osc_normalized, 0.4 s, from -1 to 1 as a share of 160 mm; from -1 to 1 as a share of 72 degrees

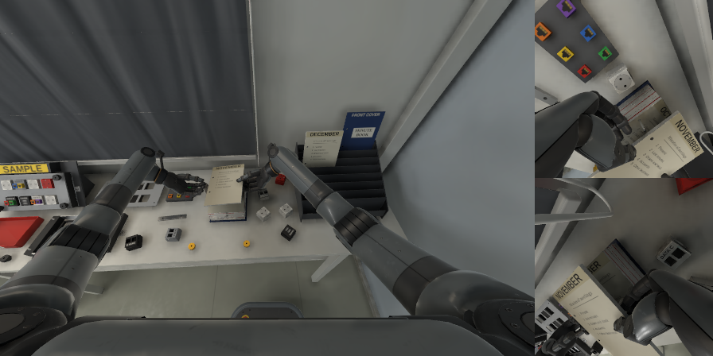R 595 113 132, -20 98 -6, 6 -5 -100, 0, tips 17 38 123, 24 55 124, 6 53 124, -13 52 120. L 596 282 122, 5 -100 -6, 0 -6 100, 15, tips 17 -31 124, 25 -63 125, 6 -62 125, -14 -62 121. Base. Head 0 50. Camera 128 0 722, 64 0 -77, 0 -100 0

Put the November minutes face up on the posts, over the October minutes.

[-0.007, 0.000, -0.021, 0.012, -0.007, 0.007, 1.00, 0.000, 0.000, 0.000, 0.000, 0.000, 0.000, 0.000, 0.000, 0.000, 0.000, 0.000, 0.000, 0.000, 0.000, 0.000, 0.000, 0.000, 0.000, 0.67, 0.000, 0.000, 0.000, 0.000, 0.000, 0.000, 0.000, 0.000, 0.000, 0.000, 0.000, 0.000, 0.000, 0.000, 0.000, 0.000, 0.000]
